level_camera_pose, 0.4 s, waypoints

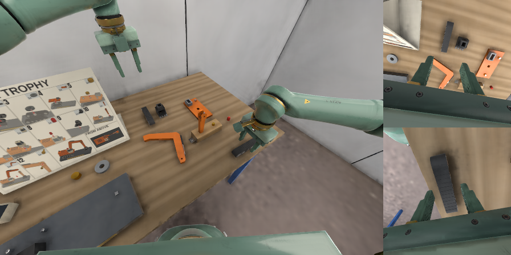R 222 436 271, 0 100 0, -50 0 86, 52. L -222 231 453, 1 100 0, 85 -1 53, 52. Base. Camera 479, 0 78 63, 100 0 0
R556609318500600500450500586052 L445558363501600500585499553052 B500500500

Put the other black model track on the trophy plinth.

R556615317500600500450500586052
